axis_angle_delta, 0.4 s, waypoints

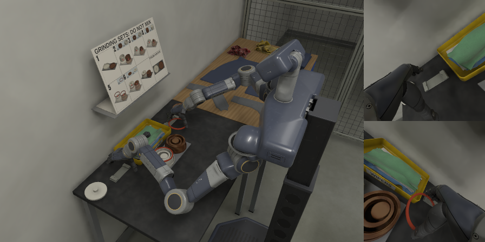R 579 -163 86, 0 0 -100, 100 -1 0, 96, tips 14 -13 122, 20 103 125, 4 103 125, -12 99 121, -28 98 106. L 634 246 92, 0 -1 -100, -100 1 0, 96, tips 15 19 119, 21 -112 122, 4 -113 121, -12 -114 118, -28 -111 98. Base. Camera -92 982 1170, 38 -68 -63, -87 -49 1

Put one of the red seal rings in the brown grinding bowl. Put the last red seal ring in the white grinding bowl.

right position: -2.7 5.8 0.0; rotation: -0.05 0.71 0.70 0.1; gripper: 8.6; thumb: 0.0 0.9 0.2; index: -0.1 -0.4 0.1; middle: 0.0 -0.2 0.0; ring: 0.0 -0.2 0.0; little: 0.0 0.0 0.0
left position: 4.3 8.2 -0.4; rotation: 0.24 -0.91 0.34 0.2; thumb: 0.0 0.0 0.0; index: 0.0 -0.4 -0.2; middle: 0.0 0.1 0.0; ring: 0.0 0.0 0.0; little: 0.0 0.0 -0.1
base: 0.0 0.0 0.0
